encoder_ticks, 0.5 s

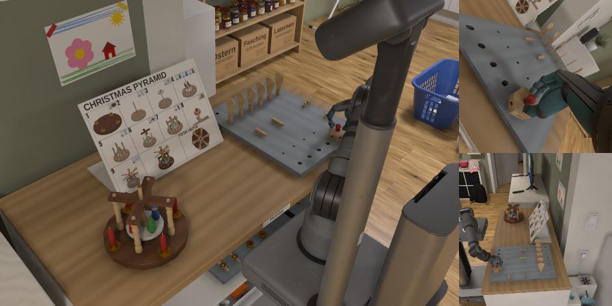R joints 70 58 2 57 39 68 -103, 347 -456 62, 0 0 -100, 95 30 0, 27, tips 12 20 105, 20 60 106, 5 59 105. Torso joints 585. Base. Camera -307 704 971, 56 -54 -63, -69 -72 1
2845,2703,2066,2698,2490,2827,880,27,12,20,105,20,60,106,5,59,105,585,0,0,2048

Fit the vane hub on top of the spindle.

2845,2709,2067,2700,2491,2818,874,16,12,26,105,20,54,106,5,54,105,585,0,0,2048
